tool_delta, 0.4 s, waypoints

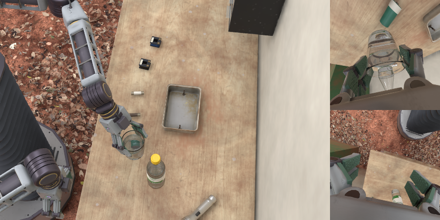R -304 1287 414, 0 100 0, 12 0 99, 112. L -99 1389 636, 46 82 -34, 60 -1 80, 77. Camera 1528, 1 88 48, 100 -1 0

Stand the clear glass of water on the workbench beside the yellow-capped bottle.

R500500500500500500500 L521416509508499511494
